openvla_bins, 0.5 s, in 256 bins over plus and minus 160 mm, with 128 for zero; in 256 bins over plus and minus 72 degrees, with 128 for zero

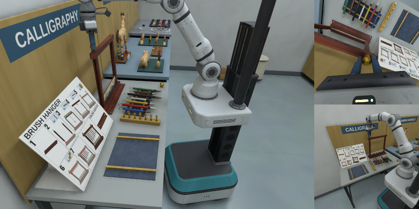R -308 -282 947, -2 83 56, 38 52 -76, 29. Base. Camera 687, 2 -83 -56

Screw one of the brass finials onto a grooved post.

128 128 128 128 128 128 101 128 128 128
